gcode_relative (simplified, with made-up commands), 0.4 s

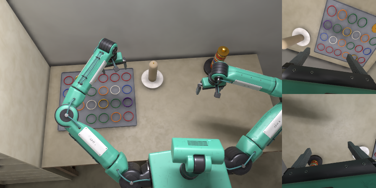R 451 -219 1071, 0 0 -100, 0 100 0, 110. L 649 265 1083, -1 -6 -100, -7 100 -6, 110. Base. Camera -56 220 2281, 41 -6 -91, -15 -99 0

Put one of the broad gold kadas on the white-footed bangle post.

T1 G91 G1 X0.1 Y0.4 Z0.1
T2 G91 G1 X-9.4 Y26.6 Z-72.7 A-14.3 B8.6 C19.8 S110.0
